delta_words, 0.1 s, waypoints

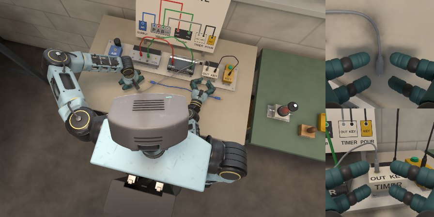R 230 1033 456, 37 0 93, 93 0 -37, 23, tips 19 -19 109, 19 20 109, -19 20 109, -19 -20 109. L -168 1104 460, 0 100 0, -85 0 -53, 22, tips 19 19 109, 19 -19 109, -19 -19 109, -19 19 109. Base. Camera 1136, 0 96 27, 100 0 0

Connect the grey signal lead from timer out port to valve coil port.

R right 1t500500499i500500500m500500500r500499500 L right 0 tipaway 0 open 1t500500499i500500500m500500500r500500500 B500500500
